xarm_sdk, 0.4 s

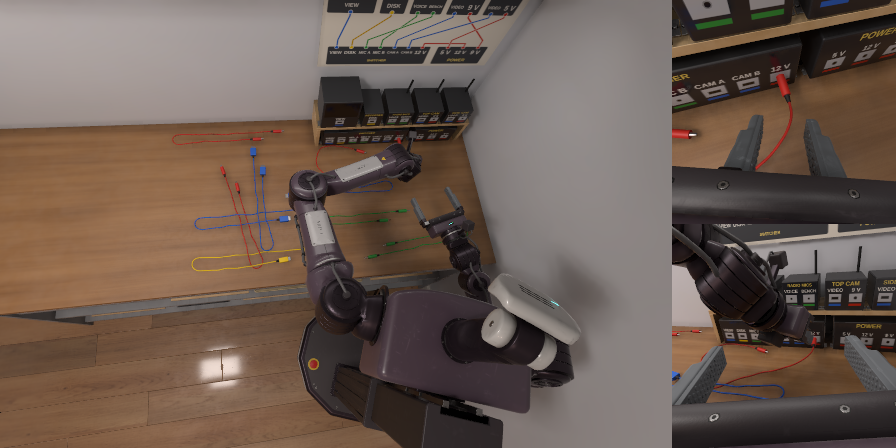R 489 0 190, 83 56 -9, 56 -83 0, 110. L 683 99 89, 71 -1 -71, -2 -100 -1, 37. Base. Camera -25 309 1149, 34 -4 -94, 22 -97 12
right.set_servo_cartesian([489.3, -0.1, 189.8, 179.9, -85.0, 34.2])
right.set_gripper_position(850)
left.set_servo_cartesian([682.8, 99.2, 89.4, -179.3, -45.1, -1.6])
left.set_gripper_position(289)
base.move(0.0, 0.0, 0.0)

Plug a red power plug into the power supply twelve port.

right.set_servo_cartesian([489.4, 0.4, 189.8, 180.1, -85.0, 33.9])
left.set_servo_cartesian([657.9, 138.1, 89.0, -179.7, -44.5, -18.6])
left.set_gripper_position(633)
